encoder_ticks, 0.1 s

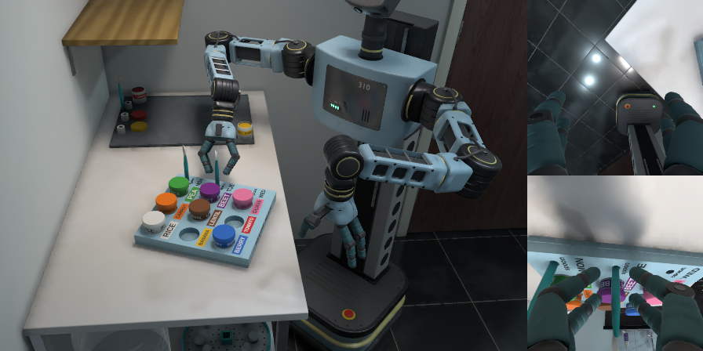R joints 78 79 -81 133 -107 57 113, 457 -197 895, 46 33 -82, -58 81 0, 33, tips 19 -25 131, 19 24 132, -19 25 131, -19 -25 132. L joints 88 44 -74 85 -93 104 -50, 532 237 949, 0 0 -100, 0 -100 0, 112, tips 19 66 131, 19 -66 131, -19 -66 131, -19 66 131. Torso joints 608. Base. Camera 1218 634 1676, -61 -53 -58, -67 74 2
2932,2943,1124,3561,832,2693,3329,33,19,-25,131,19,24,132,-19,25,131,-19,-25,132,3049,2548,1204,3013,991,3234,1483,112,19,66,131,19,-66,131,-19,-66,131,-19,66,131,608,0,0,2048

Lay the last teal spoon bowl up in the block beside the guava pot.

2938,3017,1137,3601,864,2689,3305,33,19,-25,131,19,24,132,-19,26,131,-19,-25,131,3050,2549,1204,3014,992,3235,1483,112,19,66,131,19,-66,131,-19,-66,131,-19,66,131,608,0,0,2048
